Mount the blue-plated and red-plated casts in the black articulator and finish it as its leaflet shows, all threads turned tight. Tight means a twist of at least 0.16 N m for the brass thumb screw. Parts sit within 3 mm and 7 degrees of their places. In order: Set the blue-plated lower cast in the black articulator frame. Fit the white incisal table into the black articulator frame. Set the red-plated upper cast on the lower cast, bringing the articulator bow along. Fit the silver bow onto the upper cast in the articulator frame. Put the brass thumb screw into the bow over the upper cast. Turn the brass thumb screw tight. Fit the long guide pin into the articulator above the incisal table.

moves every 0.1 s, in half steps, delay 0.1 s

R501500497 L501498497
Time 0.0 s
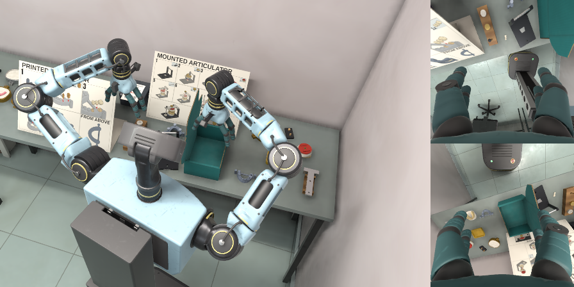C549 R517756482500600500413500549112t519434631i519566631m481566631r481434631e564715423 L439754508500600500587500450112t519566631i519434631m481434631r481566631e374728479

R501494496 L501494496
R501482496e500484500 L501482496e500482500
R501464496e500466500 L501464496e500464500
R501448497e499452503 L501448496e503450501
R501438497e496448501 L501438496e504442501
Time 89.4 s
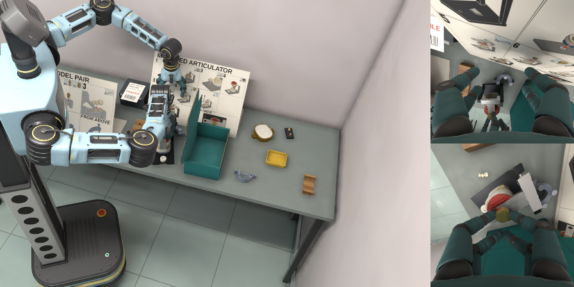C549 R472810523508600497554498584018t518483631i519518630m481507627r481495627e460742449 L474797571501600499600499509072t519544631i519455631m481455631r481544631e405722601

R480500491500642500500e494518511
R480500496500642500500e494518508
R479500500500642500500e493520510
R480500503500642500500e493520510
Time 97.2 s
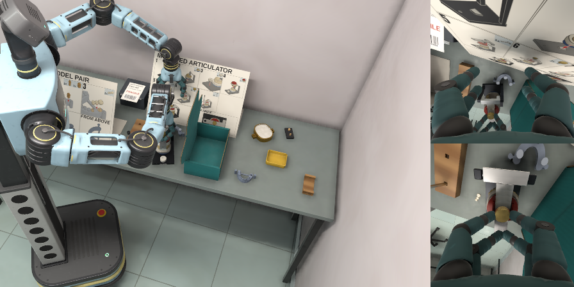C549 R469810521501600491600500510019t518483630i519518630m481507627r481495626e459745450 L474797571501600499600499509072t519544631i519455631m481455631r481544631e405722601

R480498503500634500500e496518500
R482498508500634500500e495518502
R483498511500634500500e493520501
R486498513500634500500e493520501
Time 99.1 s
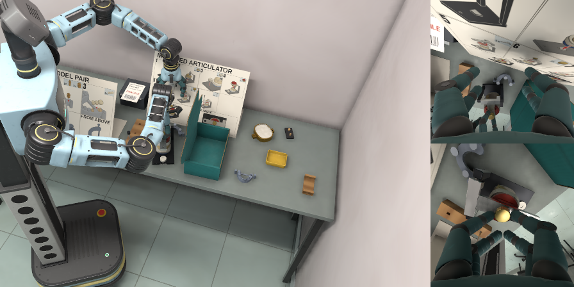C549 R465810523493600495556500417026t518479631i519522631m481510627r481491627e457750450 L474797571501600499600499509072t519544631i519455631m481455631r481544631e405722601

R516498488500366500500m500509503r500490503e507476504
R517498493500366500500m500509503r500490503e505478503
R517498498500366500500m500507502
R518498501500366500500r500495501
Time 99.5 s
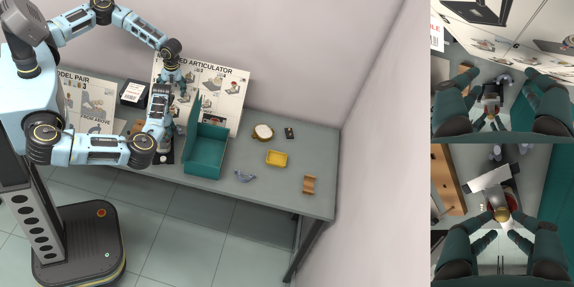C549 R468810521499600491599500486029t518478631i519523631m481518629r481482629e458746450 L474797571501600499600499509072t519544631i519455631m481455631r481544631e405722601

R516498504500366500500m500503501r500497501
R514498508500366500500e504484502
R512498511500366500500e504482502
R510498515502366501500t501499500e504482502
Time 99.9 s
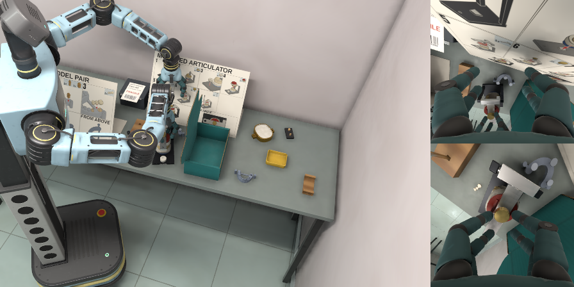C549 R471810522505600493583500556029t518478631i519523631m481522631r481478630e459743450 L474797571501600499600499509072t519544631i519455631m481455631r481544631e405723601

R505498516500364500500
R502498517500364500500
R498498517500366500500
R493498517500366500500
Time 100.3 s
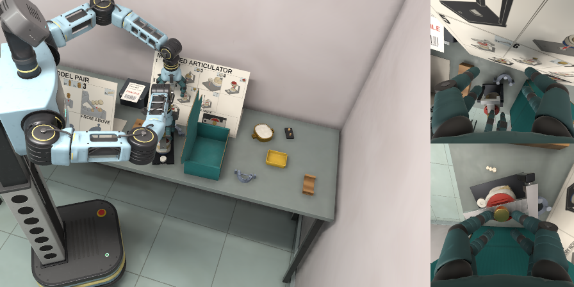C549 R473810525509600500502500600030t519477631i519523631m481522631r481477631e460741450 L474797571501600499600499509072t519544631i519455631m481455631r481544631e405722601

R490498515502366501500e501494498
R486500513500366500500e501490503
R484500509500366500500
R481500506501366498500
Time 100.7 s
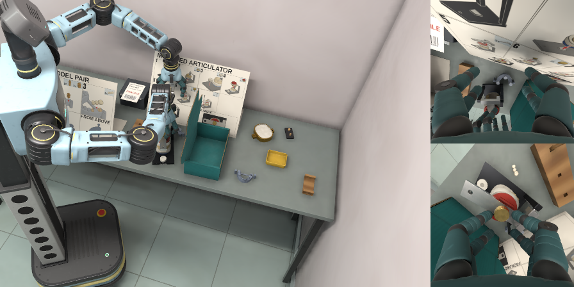C549 R472810529506600506428500569030t519477631i519523631m481522631r481477631e460740450 L474797571501600499600499509072t519544631i519455631m481455631r481544631e405722601

R478498502502366501500
R479498498502366501500
R480500496500364500500e499500506
R480500491500364500500e500492504
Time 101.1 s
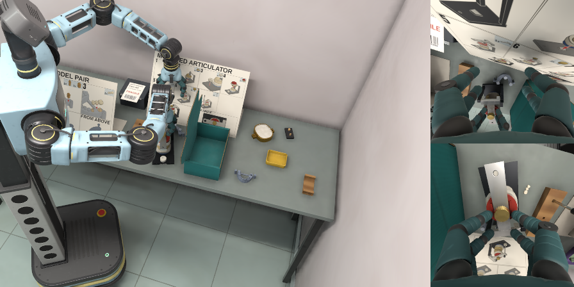C549 R468810530499600509400500492030t519477631i519523631m481522631r481477631e460740450 L474797571501600499600499509072t519544631i519455631m481455631r481544631e405722601

R482500488500366500500
R485498485500366500500
R489500483500374500500
R491500486502412501500
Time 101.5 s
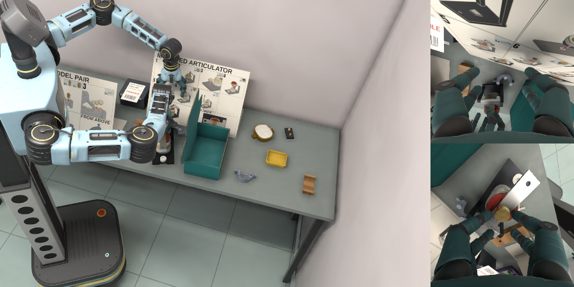C549 R465810528493600505439500420030t519477631i519523631m481522631r481477631e460739451 L474797571501600499600499509072t519544631i519455631m481455631r481544631e405723601

R496500491500456500500
hold
hold
hold
